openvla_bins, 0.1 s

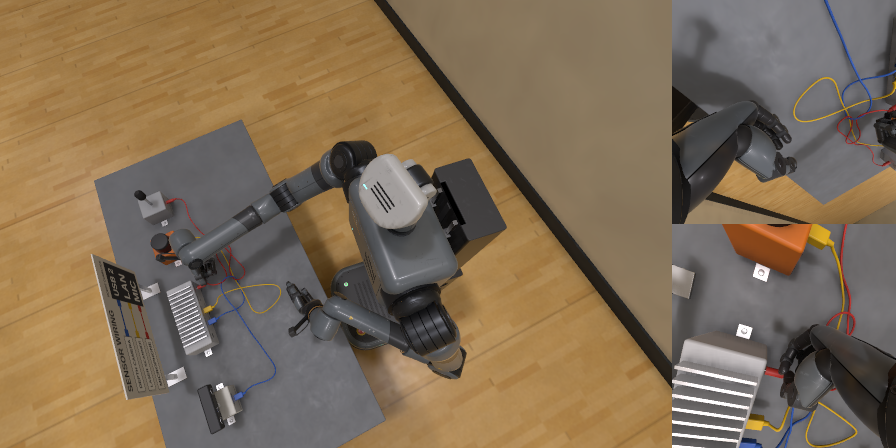R -462 212 1268, 13 94 30, -1 -30 95, 0, tips 13 41 106, 24 47 107, 6 44 69, -13 41 61. L -150 212 1194, -58 -70 41, -5 -47 -88, 22, tips 17 -28 123, 25 -66 125, 6 -66 125, -13 -41 66. Base. Camera 1287, -4 -36 -93

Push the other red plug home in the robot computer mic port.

128 129 129 128 128 128 0 128 128 128 128 129 129 128 128 127 128 128 127 128 128 128 128 128 128 58 128 128 128 128 128 128 128 128 128 128 128 128 128 128 128
